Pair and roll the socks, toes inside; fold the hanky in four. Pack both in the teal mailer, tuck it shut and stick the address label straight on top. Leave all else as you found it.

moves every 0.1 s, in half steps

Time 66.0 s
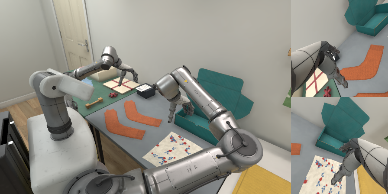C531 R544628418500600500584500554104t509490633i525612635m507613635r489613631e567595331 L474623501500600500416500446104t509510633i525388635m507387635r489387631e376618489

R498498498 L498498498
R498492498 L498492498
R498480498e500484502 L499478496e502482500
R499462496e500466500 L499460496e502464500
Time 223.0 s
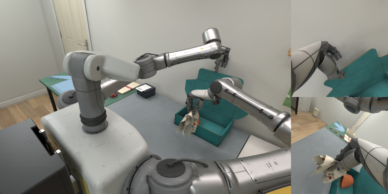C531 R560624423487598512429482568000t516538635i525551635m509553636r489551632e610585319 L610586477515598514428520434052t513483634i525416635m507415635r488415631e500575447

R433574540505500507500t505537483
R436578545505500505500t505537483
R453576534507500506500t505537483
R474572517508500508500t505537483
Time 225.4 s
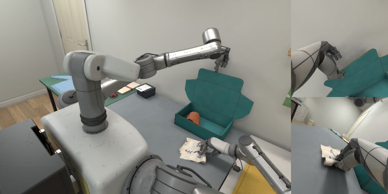C531 R580676400466588533436453561000t516538635i525551635m509553636r489551632e606625286 L610586477515598514428521434052t513483634i525416635m507415635r488415631e500575448

Rt505537483e500502502
Rt505537483
Rt505537483
Rt505537483
R496498501t504535484i495484492m497490494r500502500
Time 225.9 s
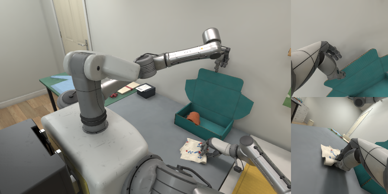C531 R580676400466588532436453561000t516538635i525551635m509553636r489551632e606625286 L610586477515598514428520434052t513483634i525416635m507415635r488415631e500575448

R490494506t502520492i498498498m498501497r500511501
R488488509t498495498i502518501m499519500r500522501
R490484508t496479500i501527500m498527500r500533501
R493480503t496473500i500529499r500523500
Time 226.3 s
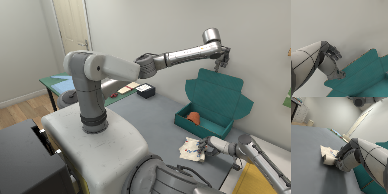C531 R579674401466588532436453561015t516536634i526566636m508568636r489571633e606625287 L610586477515598514428520434052t513483634i525416635m507415635r488415631e500575448

R496472499t497481500i499519499m498515499r500511499
R501464496t499494500i499507500r500503498
R506452491m500503500r500501499
R513444489497500497500t500501500e509460496
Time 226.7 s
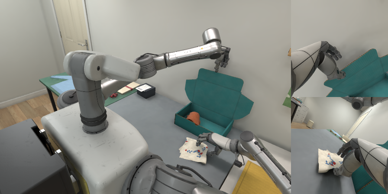C531 R579667400466588532436453561050t513517634i525584635m506583635r488584631e607621285 L610586477515598514428520434052t513483634i525416635m507415635r488415631e500575448

R525440491485500484500
R534442495472500471500
R536442496467500466500
R532448495470500469500
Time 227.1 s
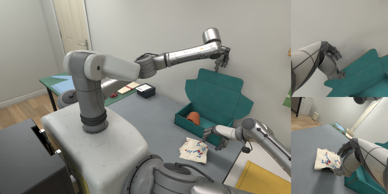C531 R586656398481597517430474567049t513518634i525584635m507583635r488584631e611605289 L610586477515598514428520434052t513483634i525416635m507415635r488415631e500574448

R519468496482500479500
hold
hold
hold
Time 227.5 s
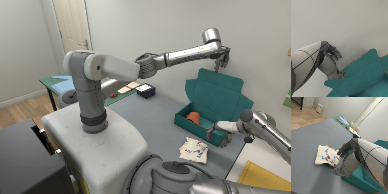C531 R590652397490599510428486568049t513518634i525584635m507583635r488584631e611600291 L610586477515598514428520434052t513483634i525416635m507415635r488415631e500574448

hold
hold
R496498501
R496498501
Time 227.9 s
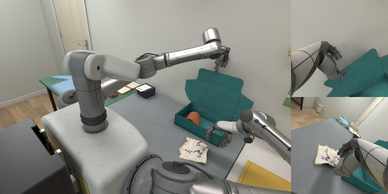C531 R590652398490599510428486568049t513518634i525584635m507583635r488584631e611600291 L610586477515598514428521434052t513483634i525416635m507415635r488415631e500574448

R496498501
hold
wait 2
B495499500
B483497500
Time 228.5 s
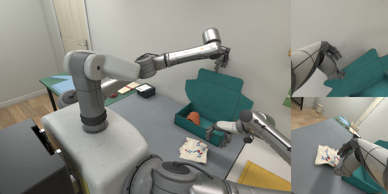C531 R589653398490599510428486568049t513518634i525584635m507583635r488584631e611600290 L610586477515598514428520434052t513483634i525416635m507415635r488415631e500574447

B468494501
B454492501
B445491501
B441490501
